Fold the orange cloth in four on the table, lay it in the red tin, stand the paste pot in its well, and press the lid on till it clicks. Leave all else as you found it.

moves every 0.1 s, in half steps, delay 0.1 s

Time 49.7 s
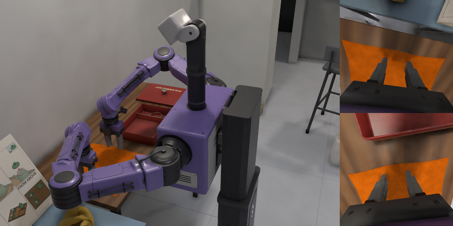C532 R428751586501600500593499462045e486671641 L407751535500600500407500538045e418686452

R502534499 L500536500
R500532500500502500493 L500532500500500500493
R501522502 L500522500
R501518502500500500494 L501518497500500500494
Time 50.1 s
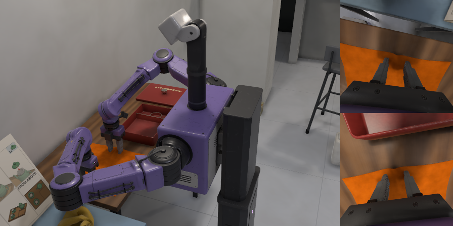C532 R428755586500600500592500462038e485673641 L407755535500600500408500538038e418688453

hold
R498518501499500498494 L498518501499500498494
hold
R499518503500500500493 L496518500500500500493
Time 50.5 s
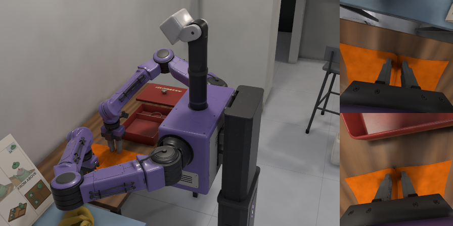C532 R428755586500600500592500462026e485673641 L407755535500600500408500538026e418688453

R498518501
R498518501500500500493 L496518500500500500493
hold
R497518504499500498493 L496518500499500498493
